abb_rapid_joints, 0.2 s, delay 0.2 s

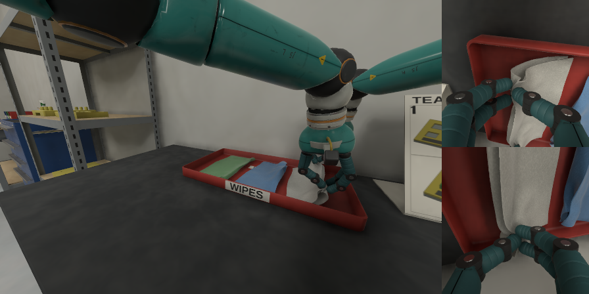R joints 89 44 -80 43 -86 63 136, 698 -280 66, 31 5 -95, 44 88 19, 0, tips 0 -1 143, 12 8 146, -12 11 145. L joints 102 3 -84 49 -88 62 133, 526 -200 65, 19 -25 -95, 42 89 -15, 0, tips 0 4 142, 12 -12 146, -12 -12 146. Torso joints 480. Base. Head 5 15. Camera 201 8 234, 96 8 -26, 9 -100 0
T_ROB_R: MoveAbsJ [88.6,43.8,-80.5,43.3,-86.4,63.4,136.2], vmax, fine, tool0;
T_ROB_R: g_MoveTo 0.0;
T_ROB_R: Set_thumb [0.0,-1.1,143.5];
T_ROB_R: Set_index [11.5,7.9,146.5];
T_ROB_R: Set_middle [-11.5,11.2,144.8];
T_ROB_L: MoveAbsJ [102.1,3.3,-84.3,49.0,-88.0,62.3,132.9], vmax, fine, tool0;
T_ROB_L: g_MoveTo 0.0;
T_ROB_L: Set_thumb [0.0,4.5,142.3];
T_ROB_L: Set_index [11.5,-11.7,145.6];
T_ROB_L: Set_middle [-11.5,-11.5,145.6];
Set_torso [480.2];
Set_base [0.0,0.0,0.0];
Set_head [5.0,15.0];

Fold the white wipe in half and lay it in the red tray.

T_ROB_R: MoveAbsJ [87.7,42.3,-81.5,40.4,-86.8,64.6,134.1], vmax, fine, tool0;
T_ROB_R: Set_thumb [0.0,16.9,132.6];
T_ROB_R: Set_index [11.5,-10.6,137.4];
T_ROB_R: Set_middle [-11.5,-1.9,139.1];
T_ROB_L: MoveAbsJ [100.4,1.8,-84.9,48.8,-89.2,59.0,134.3], vmax, fine, tool0;
T_ROB_L: Set_thumb [0.0,-10.5,134.0];
T_ROB_L: Set_index [11.5,2.5,139.0];
T_ROB_L: Set_middle [-11.5,4.1,138.6];
Set_base [0.1,0.0,0.0];
